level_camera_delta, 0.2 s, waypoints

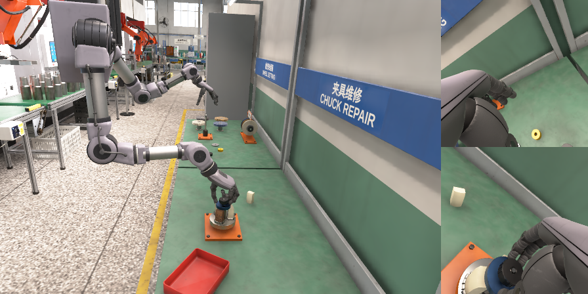R 35 558 955, -1 100 1, 99 1 12, 40, tips 15 20 124, 23 74 125, 5 74 125, -11 40 66, -27 38 59. L -67 335 1717, 0 100 0, -95 0 -31, 96, tips 15 12 123, 26 -105 124, 5 -106 125, -16 -106 122, -40 -102 103. Base. Camera 685, 2 34 94, 100 -4 0

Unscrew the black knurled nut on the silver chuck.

R501501503498613500501t500500500i500500500m500500500r500500499l500500500 L500500500 B500500500
